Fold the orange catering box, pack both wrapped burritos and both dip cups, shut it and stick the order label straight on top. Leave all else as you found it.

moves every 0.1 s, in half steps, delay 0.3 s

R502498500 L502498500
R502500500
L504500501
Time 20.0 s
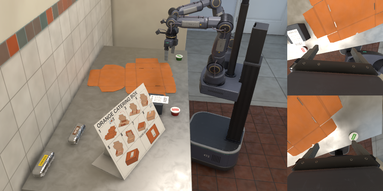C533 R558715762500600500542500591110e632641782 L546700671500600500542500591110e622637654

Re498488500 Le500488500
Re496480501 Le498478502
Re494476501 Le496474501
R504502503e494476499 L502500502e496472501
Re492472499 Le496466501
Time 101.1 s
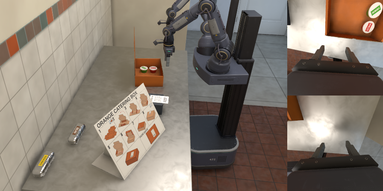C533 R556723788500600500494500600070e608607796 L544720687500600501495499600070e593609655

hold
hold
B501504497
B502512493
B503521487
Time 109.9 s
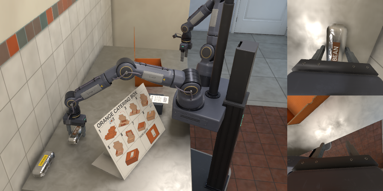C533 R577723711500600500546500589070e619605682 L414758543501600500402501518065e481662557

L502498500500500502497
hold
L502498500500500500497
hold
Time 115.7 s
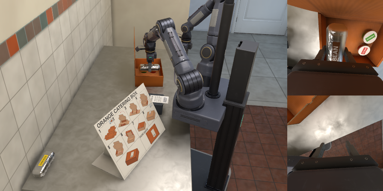C533 R577723711500600500546500589070e619605682 L515734690500600499497501600056e533634625

L498548498502502502497
L499562496
L500566498
L502560498
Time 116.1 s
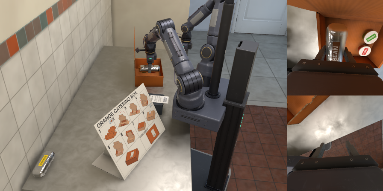C533 R577723711500600500546500589070e619605682 L515737690499600500498500600056e533635626

L502552498502500500497
L500540498
L501530496
L500514498
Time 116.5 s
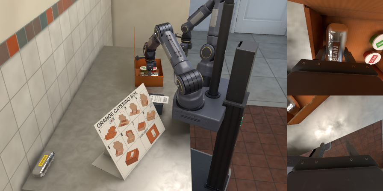C533 R577723711500600500546500589070e619605682 L515752690499600500498500600056e531643630

L500502498500500500497
L500496498
hold
hold
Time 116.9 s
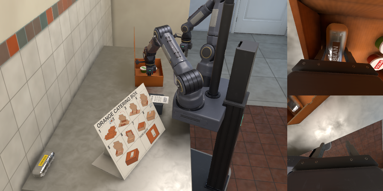C533 R577723711500600500546500589070e619605682 L515758690499600500498500600056e531647632

hold
L501496496
hold
L501496496
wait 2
L502498498500500500513
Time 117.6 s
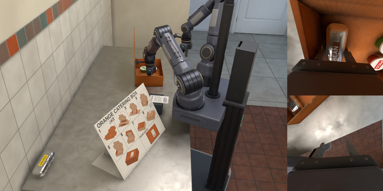C533 R577723711500600500546500589070e619605682 L514758689499600500498500600056e531647632

hold
hold
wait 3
L501492496
L501456496
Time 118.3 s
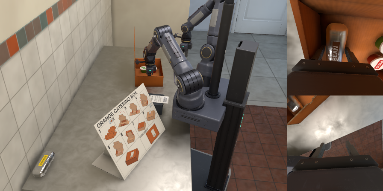C533 R577723711500600500546500589070e619605682 L515758690499600500498500600069e531647632

L501416496
L501396496
L501400490
L501416464500494500500
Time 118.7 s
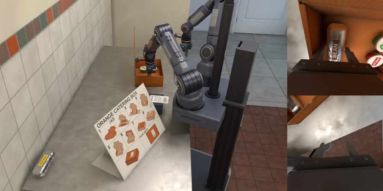C533 R577723711500600500546500589070e619605682 L515751689499600500498500600069e531644631

L501442434500488500500
L502470411500484500500
L502492399500482500500e496448439
L502502395500482500500
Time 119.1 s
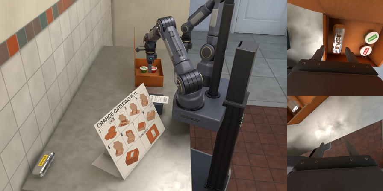C533 R577723711500600500546500589070e619605682 L515732684499600501495499600069e533631623

L503502393500480500500
L500500395498480500500
L498500397498480500500
L484500399500480500500
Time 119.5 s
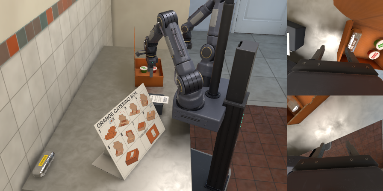C533 R577723711500600500546500589070e619605682 L515730663499600501482499598069e533619609

L467498403500480500500
L447496416498480500500
L430494426498480500500
L420492438500480500500
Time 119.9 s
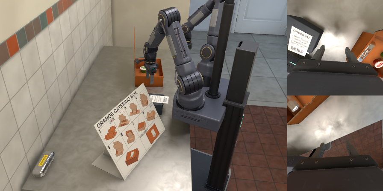C533 R577723711500600500546500589070e619605682 L513730641499600501467499595069e534612597

L413492445500480500500
L412492451500482500500
L412492451500482500500
L410490449500480500500
